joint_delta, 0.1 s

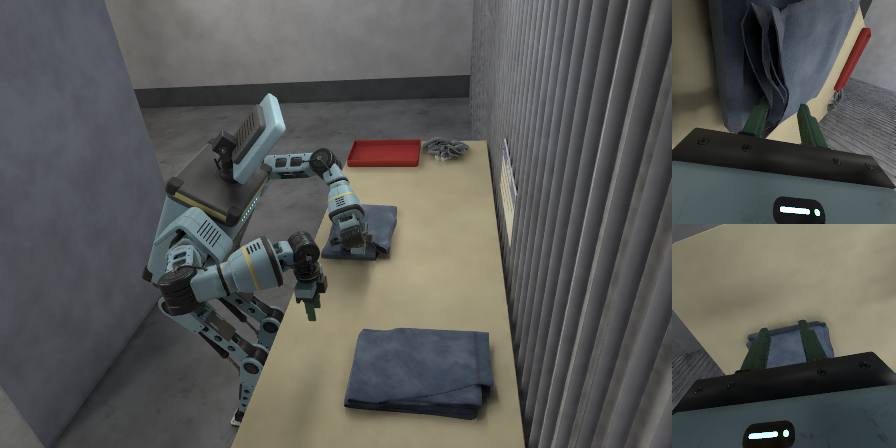R joints -25 116 65 99 106 -95 34, 494 -395 209, 1 0 -100, 1 100 0, 40. L joints 132 -2 -128 76 94 -108 68, 534 147 69, 2 80 -60, 2 59 80, 40. Torso joints 364. Base. Camera 854 -1343 1127, -23 81 -54, 97 21 -10

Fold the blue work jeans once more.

L499499500497500499499499 B500500500
